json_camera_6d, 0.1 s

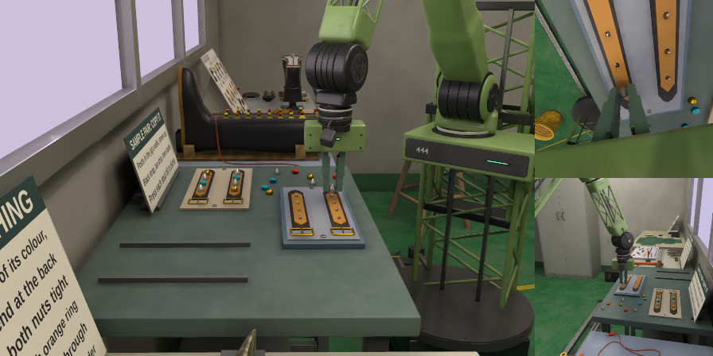R 127 28 1072, 0 95 31, -100 0 0, 14. Base. Camera 1181, 0 -95 -30
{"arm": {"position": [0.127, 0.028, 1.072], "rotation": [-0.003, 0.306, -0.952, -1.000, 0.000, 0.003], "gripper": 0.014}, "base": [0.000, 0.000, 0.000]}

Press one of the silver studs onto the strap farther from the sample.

{"arm": {"position": [0.127, 0.036, 1.075], "rotation": [-0.003, 0.305, -0.952, -1.000, -0.001, 0.003], "gripper": 0.000}, "base": [0.000, 0.000, 0.000]}
